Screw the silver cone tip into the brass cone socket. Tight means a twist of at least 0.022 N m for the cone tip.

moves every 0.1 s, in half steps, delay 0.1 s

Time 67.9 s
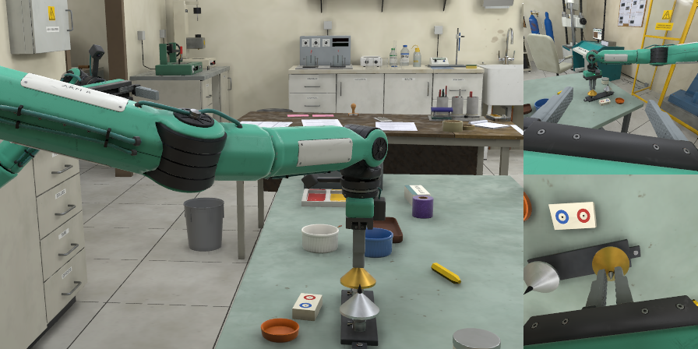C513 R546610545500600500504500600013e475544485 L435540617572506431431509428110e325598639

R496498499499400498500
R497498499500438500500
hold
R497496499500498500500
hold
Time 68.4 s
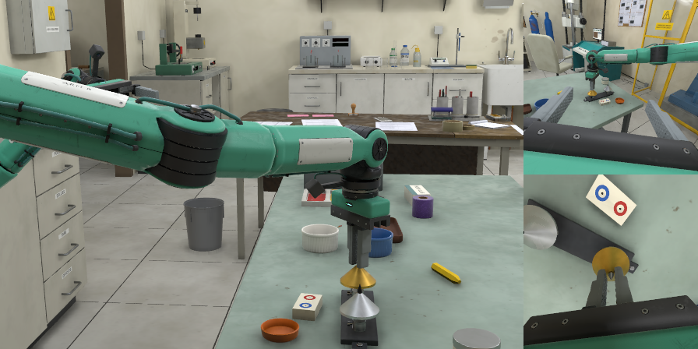C513 R546610545500600500448500585013e475543485 L435540617572506431431509428110e325598639

R497498499500502500495
R497498499500504500500
R497498499500514500497
R497498499500552500500e496510512
R497498499500590500500
R497498499500606500500
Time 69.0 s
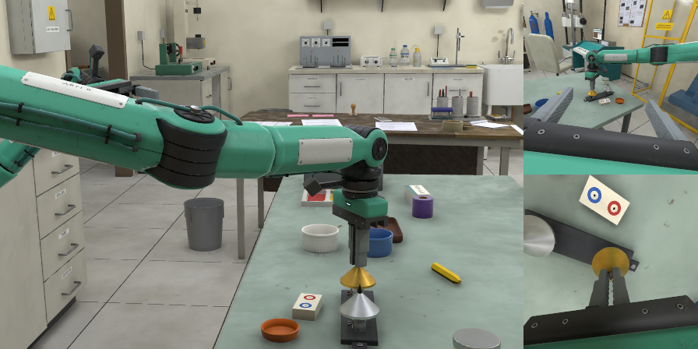C513 R545610545500600500474500597007e475544485 L435540617572506431431509428110e325597639

R497498499500608500500
R497498499500608500500
R497496499500608500500
R497496499500606500500
R497496499500608500500
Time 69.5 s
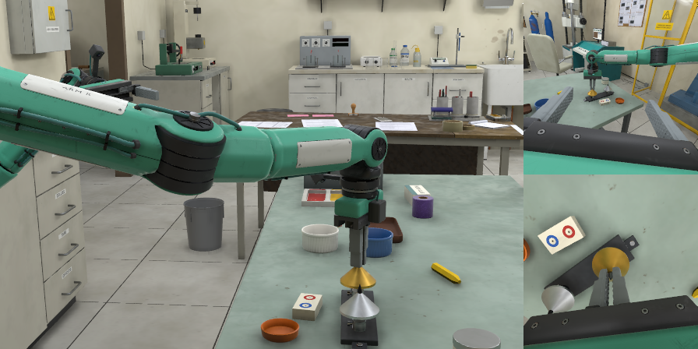C513 R545610545500600500562500578007e474545485 L435540617572506431431509428110e325598639

R497496499500608500500
R497496499500608500500e496512514
R497496499500608500500
R497496499500606500500
R497496499500606500500
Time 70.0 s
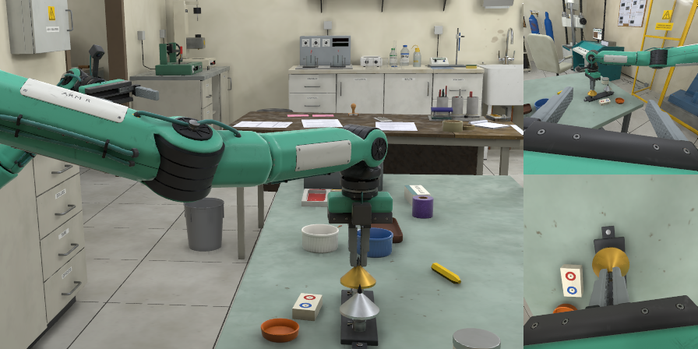C513 R546610545500600500599500486007e474547486 L435540617572506431431509428110e325598639

R497496499500608500500
R497496499500608500500
R497496499500610500500
R497496499500608500500
R497496499500606500500
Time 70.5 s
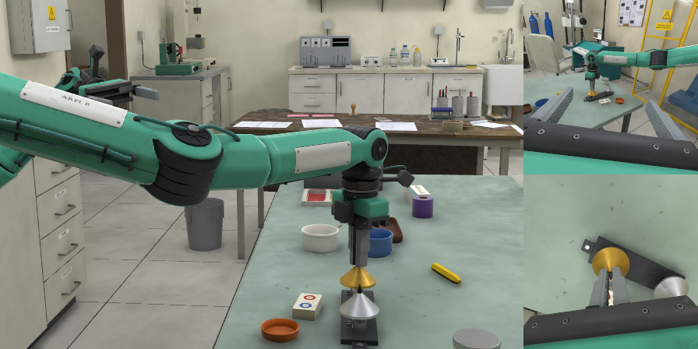C513 R546610545500600500528500404007e473549487 L435540617572506431431509428110e325598639

R497496499500606500500e493510517
R497496499500608500500
R497496499500608500500
R497496499500608500500
R497496499500608500500
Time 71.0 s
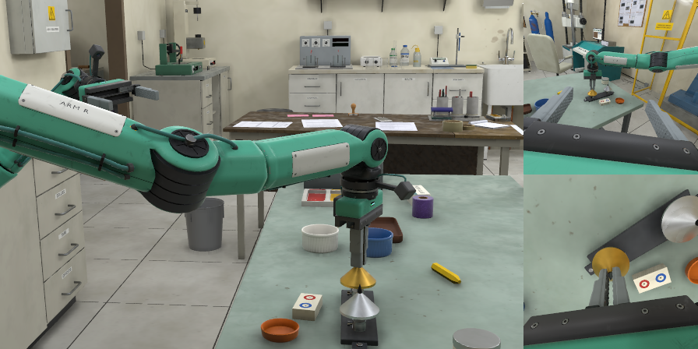C513 R545610545500600500440500420007e472552488 L435540617572506431431509428110e325597639

R497496499500608500500
R497496499500608500500
R497496499500606500500
R497496499500608500500
R497496499500600500506e496508518
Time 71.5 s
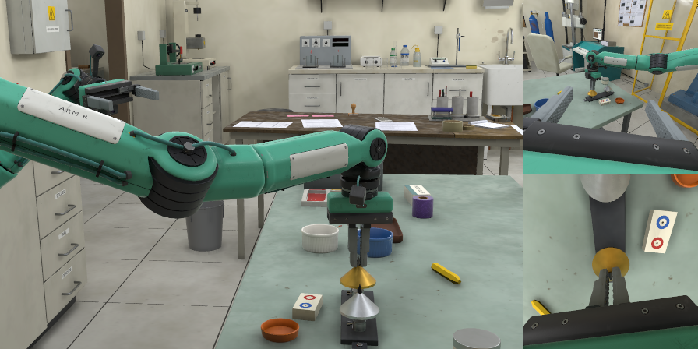C513 R545610545500600500401500510007e471554489 L435540617572506431431509428110e325597639

R497496499500558500500
R498496501500506500500
R497498499500452500500
R497498499500410500500
R497498499500394500500
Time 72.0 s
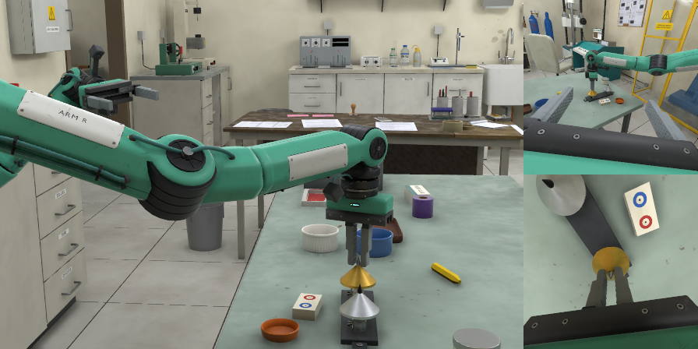C513 R545610545500600500408500539013e470555490 L435540617572506431431509428110e325598639

R497498499500392500500
R497498499500394500500
R497496499502394499500
R497496499502392499500
R497498497500392500500e501496508
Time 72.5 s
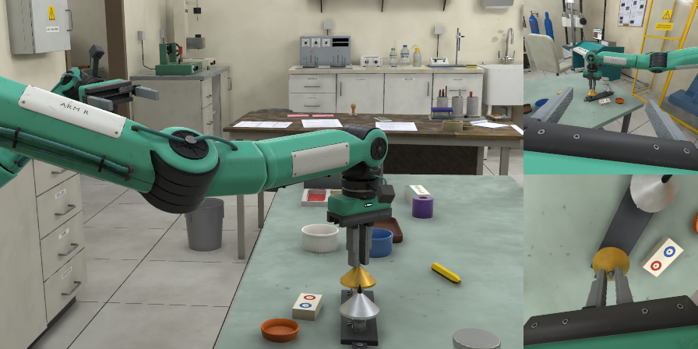C513 R546610545500600500425500433013e472551487 L435540617572506431431509428110e325598639

R497498499500392500500
R496500499500392500500
R497496499499392498500
R497496499501394497500
R497496499502394499500
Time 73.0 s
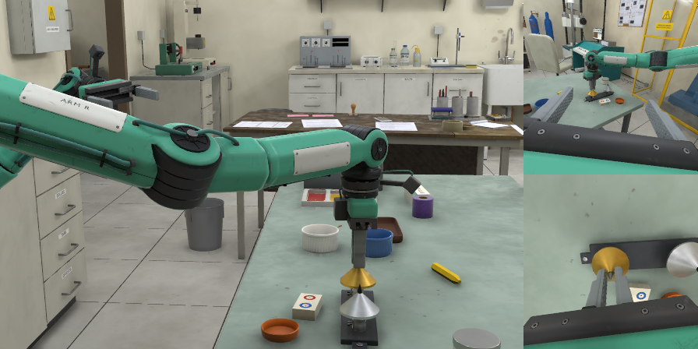C513 R545610545500600499510499400013e473550487 L435540617572506431431509428110e325598639

R497498499500394500500
R497498499500392500500
R497498499500392500500
R497496499500394500500
R497496499502392499500
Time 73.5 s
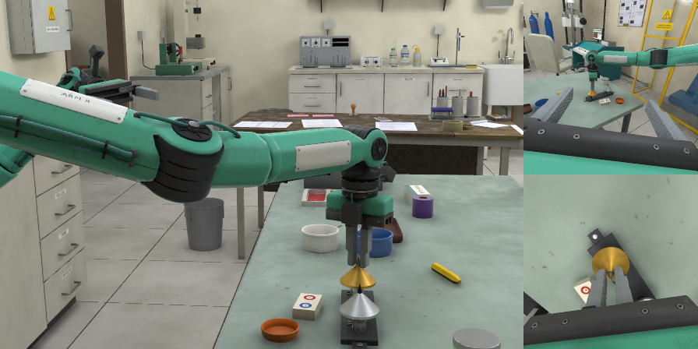C513 R546610545500600500594500467013e474547486 L435540617572506431431509428110e325598639

R497498499502392499500
R497498499500392500500
R496498501500394500500e498498513
R496498501500392500500
R497498499500390500500
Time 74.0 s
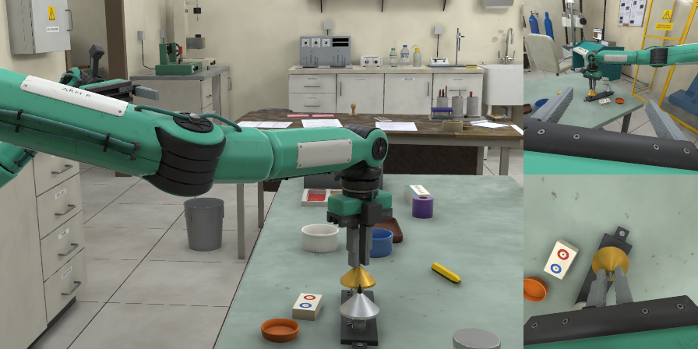C513 R546610545500600500583500555013e474546485 L435540617572506431431509428110e325598639

R497496499500392500500
R497496499502394499500
R497496499502392499500
R497498499499392498500
R497498499499400498500
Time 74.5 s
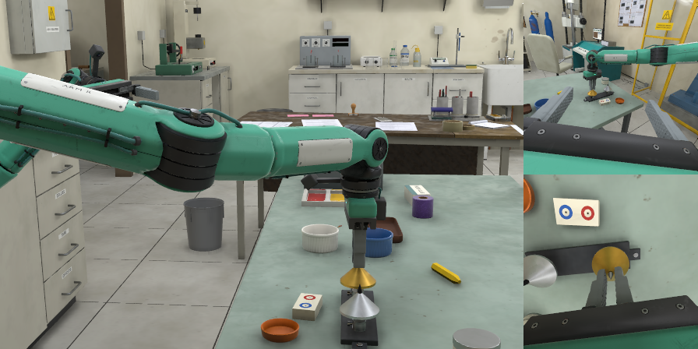C513 R546610545500600500495499600013e475544485 L435540617572506431431509428110e325598639

R497498499500438500500
hold
hold
R497496499500500500500
hold
hold
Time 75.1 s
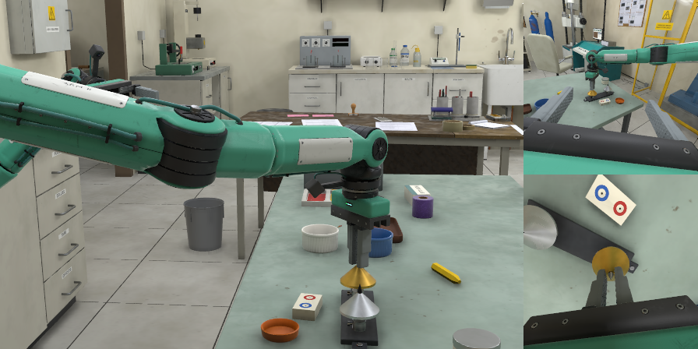C513 R546610545500600500448500586013e475543485 L435540617572506431431509428110e325598639

R497498499500504500494
R497498499500516500500
R497498499500552500497
R497498499500590500500
R497498499500604500500e495512510
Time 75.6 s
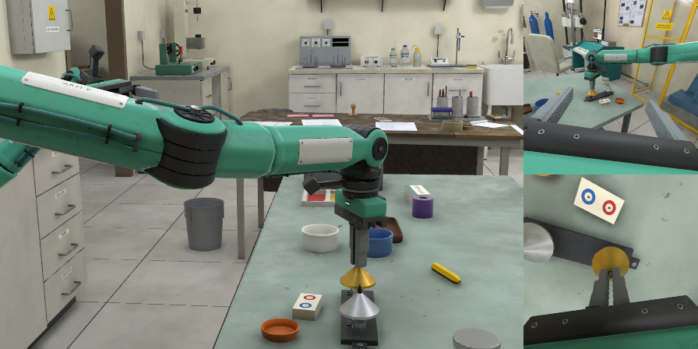C513 R546610545500600500475500597007e475543485 L435540617572506431431509428110e325598639

R497498499500608500497
R497498499500608500500
R497498499500608500500
R497498499500606500500
R497498499500608500500
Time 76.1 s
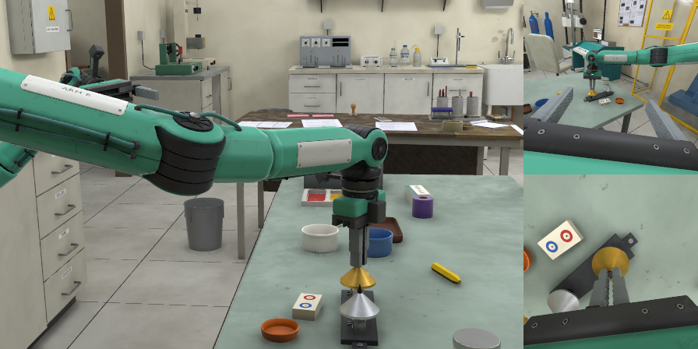C513 R546610545500600500570500571007e474545485 L435540617572506431431509428110e325598639

R497498499500608500500
R497498499500606500500
R497498499500608500500
R497498499500608500500e494512513
R497496499500608500500
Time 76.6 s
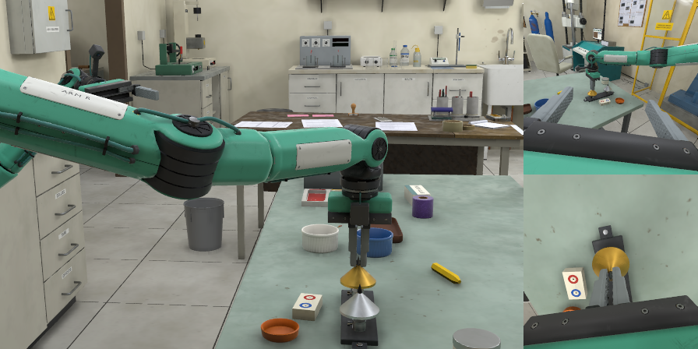C513 R545610545500600500597500476007e474546486 L435540617572506431431509428110e325598639

R497496499500608500500
R497496499500608500500
R497496499499608498500
R497496499499608498500
R499496498500606500500
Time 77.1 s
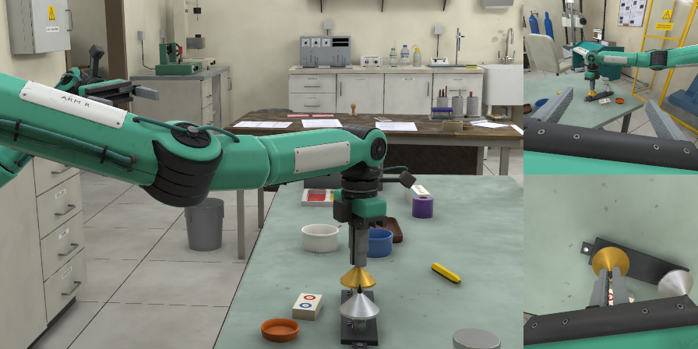C513 R545610545500600500529500404007e473549486 L435540617572506431431509428110e325598639

R499496498500608500500
R499496498500608500500
R499496498500606500500e495508517
R499496498500608500500
R499496498500608500500
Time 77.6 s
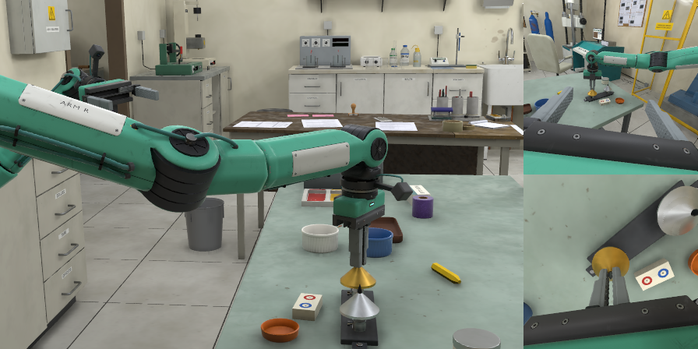C513 R545610546499600500425500434007e472552488 L435540617572506431431509428110e325598639

R499496498500608500500
R499496498500608500500
R499496498500608500500
R499496498500608500500e493510517
R499496498500600500506
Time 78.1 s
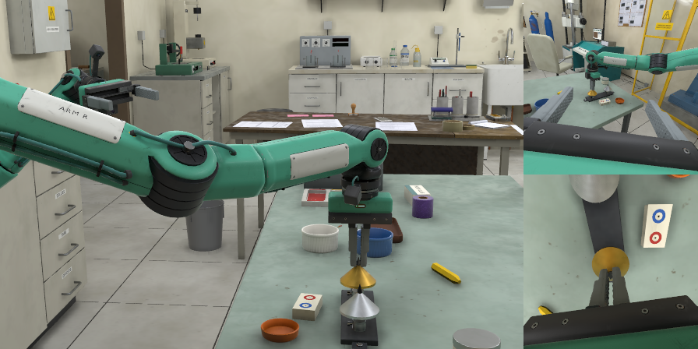C513 R545610546499600500402499521007e471553489 L435540617572506431431509428110e325598639

R497496499500558500500
R496498499500504500500
R497498499499450498500
R497496499499410498500
R497496499500394500500
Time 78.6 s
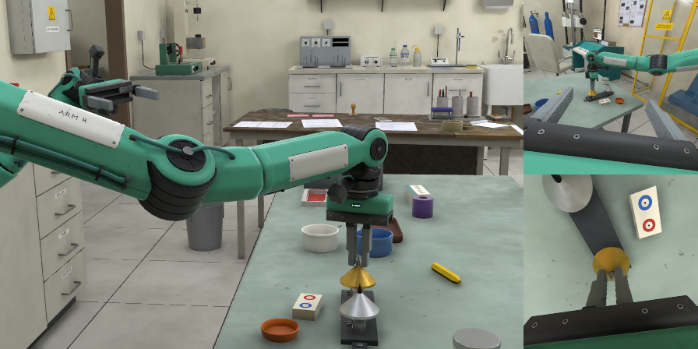C513 R546610545500600500402500520013e471554489 L435540617572506431431509428110e325598639

R497498499500392500500
R497498499500392500500
R497498499500394500500
R497498499500392500500
R497498497500392500500
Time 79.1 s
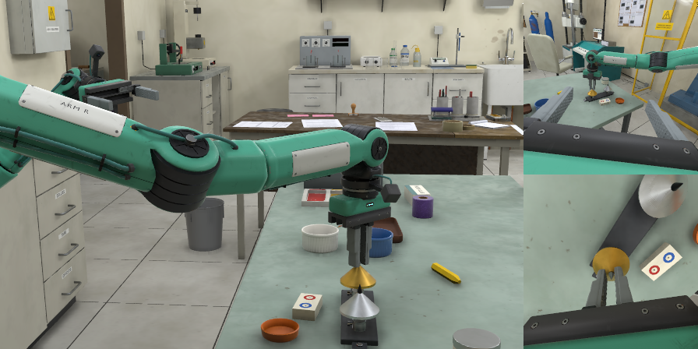C513 R546610545499600500433499426013e472551488 L435540617572506431431509428110e325598639

R497496499502394499500
R496496499502394499500e499498504
R496498499501392497500
R498498501499392498500
R498496501500392500500
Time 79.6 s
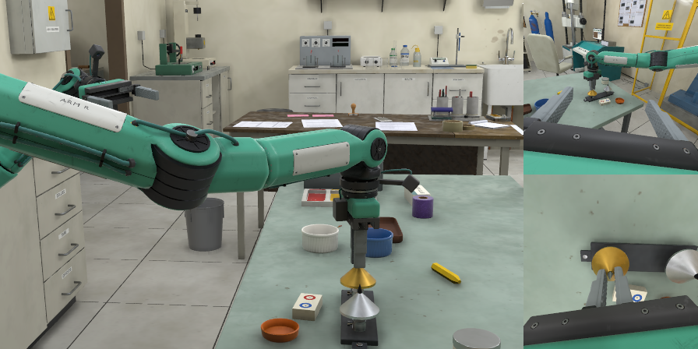C513 R546610545500600500529500404013e473549487 L435540617572506431431509428110e325598639

R497496499500392500500
R497498497500394500500
R497498499500394500500
R497498499502394499500
R497498499502392499500
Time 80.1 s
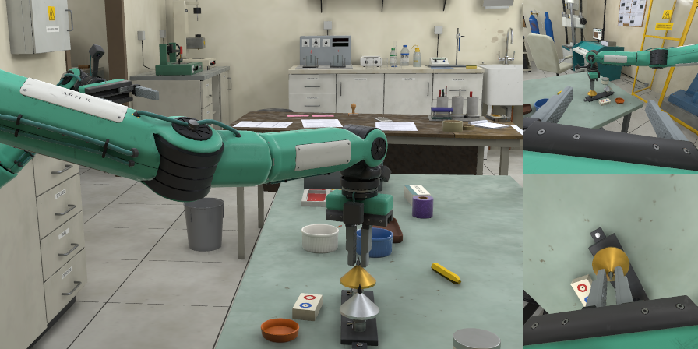C513 R546610545500600500594500466013e474547486 L435540617572506431431509428110e325598639

R497496499500392500500
R497496499500394500500
R496498499500392500500
R497498499500392500500e497500510
R498496501502392499500
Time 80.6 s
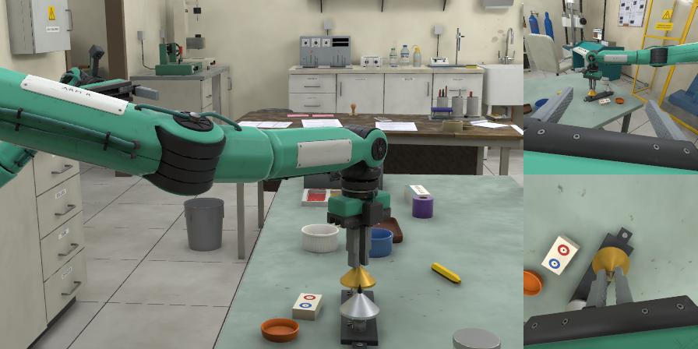C513 R545610545500600500577500564013e474545485 L435540617572506431431509428110e325598639

R496498499500394500500
R497498499499394498500
R497498499500392500500
R497496499500392500500
R497498499500398500500
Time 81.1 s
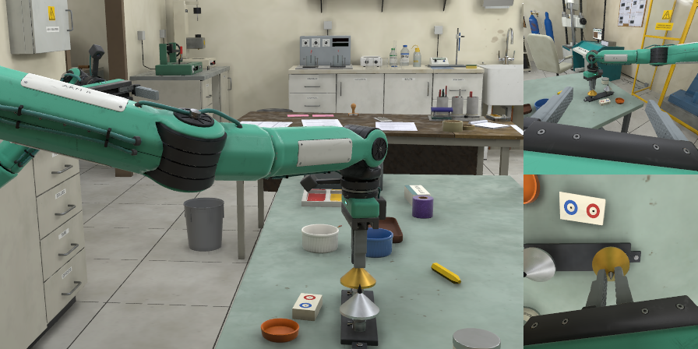C513 R546610545500600500485500599013e475544485 L435540617572506431431509428110e325598639

R497498499500438500500
R497498499500480500500
R497496499
hold
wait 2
R497498499500504500495
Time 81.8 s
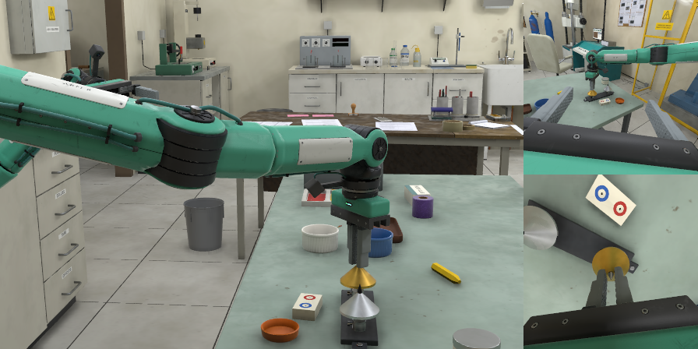C513 R546610545500600500449500586013e475543485 L435540617572506431431509428110e325598639

R497498499500516500500
R496498499500552500495
R497498499500588500497
R497498499500604500500
R497498499500608500500
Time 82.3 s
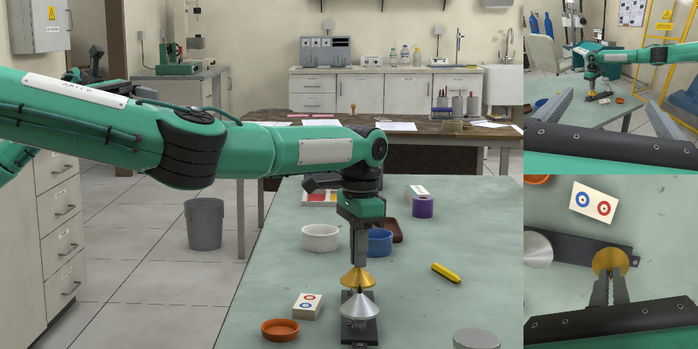C513 R546610545500600500484500599007e475543485 L435540617572506431431509428110e325598639

R497498499500608500500e495512510
R497498499500608500497
R497498499500608500500
R497498499500608500500
R497498499500608500500
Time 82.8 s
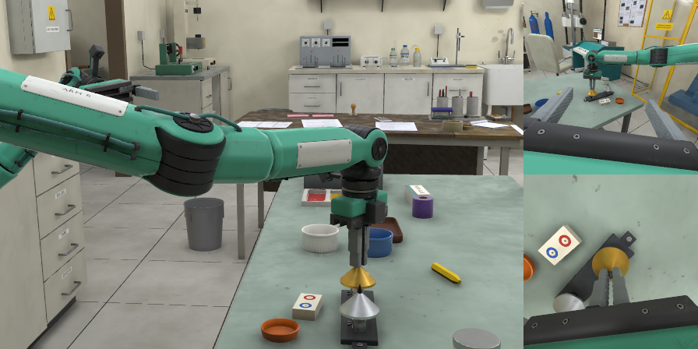C513 R546610545500600500577500564007e474545485 L435540617572506431431509428110e325598639

R497498499500608500500
R497498499500608500500
R497496499500608500500
R497496499500608500500e495510515
R497496499500608500500
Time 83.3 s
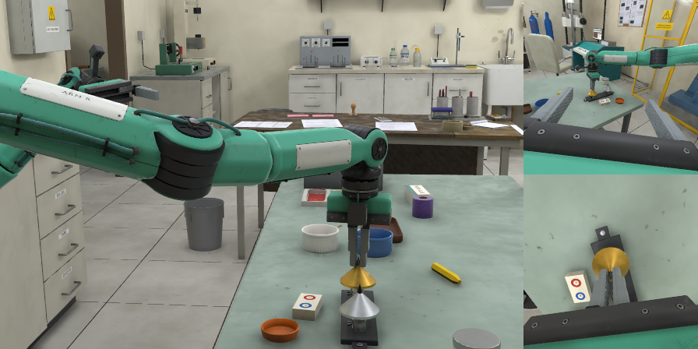C513 R545610545500600500590500457007e474548486 L435540617572506431431509428110e325598639

R497496499500608500500
R497496499500606500500
R497496499500606500500
R497496499500608500500
R497496499500608500500
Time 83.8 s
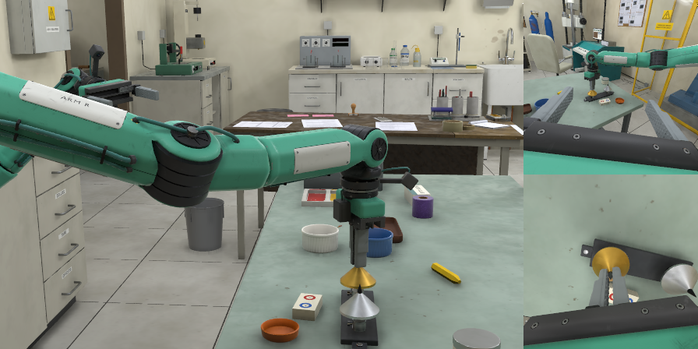C513 R545610545500600500519500402007e473549487 L435540617572506431431509428110e325598639

R497496499500610500500
R497496499500608500500
R497496499498606501500e494510519
R497496499500608500500
R497496499500608500500
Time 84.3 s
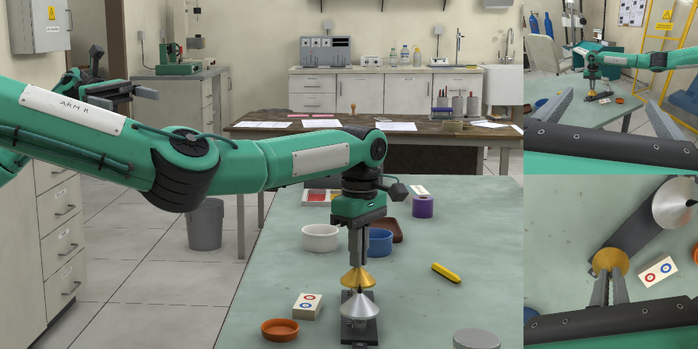C513 R545610545500600500425500434007e472552488 L435540617572506431431509428110e325598639

R497496499500608500500
R497496499500608500500
R497496499500606500500
R497496499500600500506
R497496499502558499500
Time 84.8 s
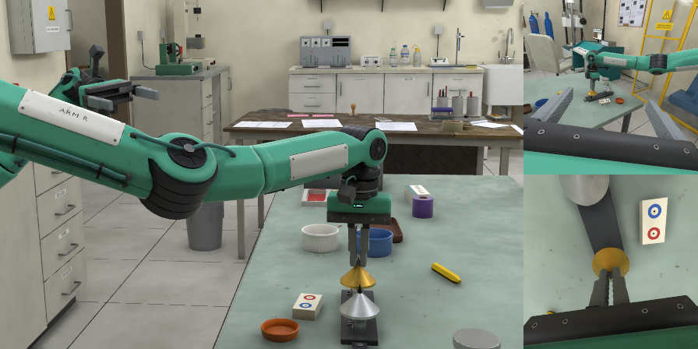C513 R545610545500600500405500531007e471554489 L435540617572506431431509428110e325598639

R497498499502504499500
R497498499500450500500
R497498499500410500500
R497498499500396500500
R497498499500392500500e501492510
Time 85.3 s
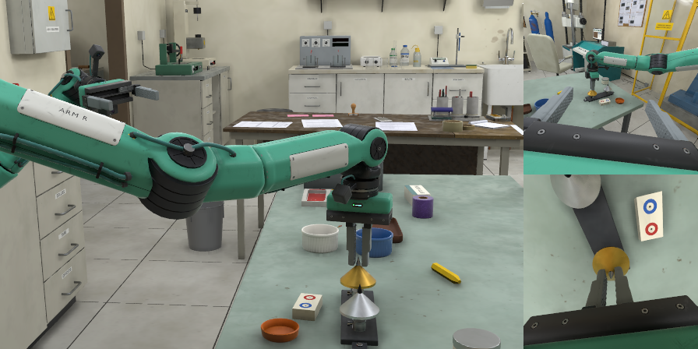C513 R546610545500600500401500510013e471553488 L435540617572506431431509428110e325598639

R497496499500392500500
R497498499499392498500
R497498499499394498500
R497498499500394500500
R497496499500392500500
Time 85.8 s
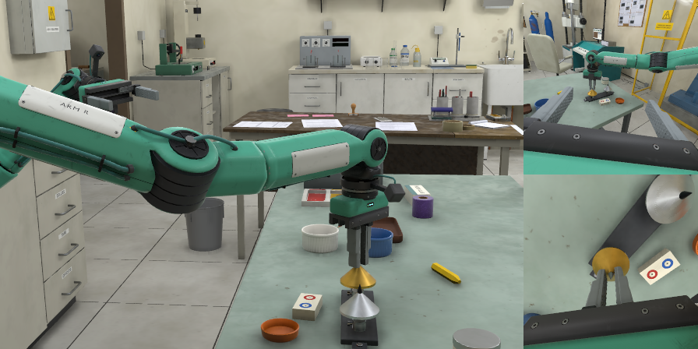C513 R546610545500600499433500426013e472551488 L435540617572506431431509428110e325598639

R497496499502392499500
R497498499502392499500
R497498499500392500500
R497496499500394500500
R496498499500394500500
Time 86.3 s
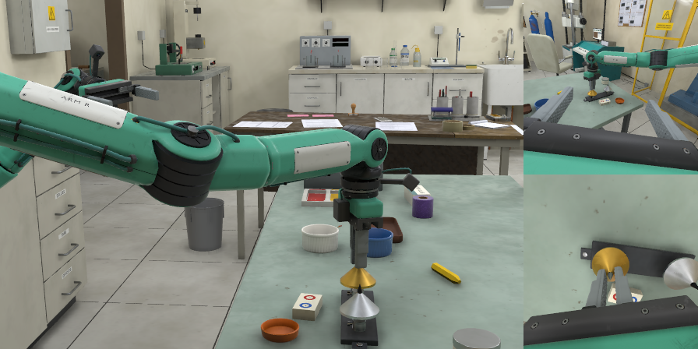C513 R546610545500600500539500408013e473548487 L435540617572506431431509428110e325598639

R497498499502392499500
R497496499502392499500e500498506
R497496499499392498500
R496498499499392498500
R497496499500392500500
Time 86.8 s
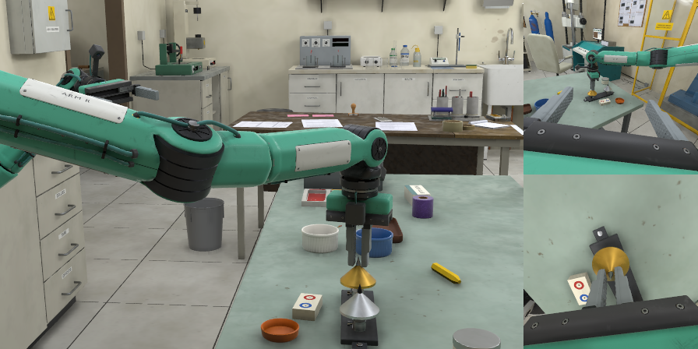C513 R545610545500600500597500476013e474547486 L435540617572506431431509428110e325598639

R497498499500394500500
R497498499500392500500
R497498499500392500500
R498496501500392500500
R497498499500392500500
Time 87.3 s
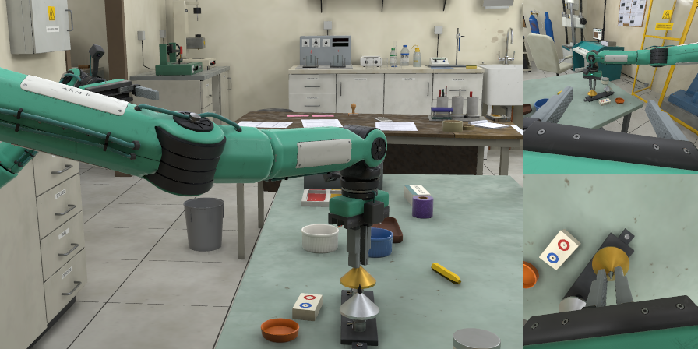C513 R546610545500600500562500578013e475544485 L435540617572506431431509428110e325598639

R497498499500392500500
R496498499500394500500
R497496499500392500500
R497496499500400500500
R497496499500438500500
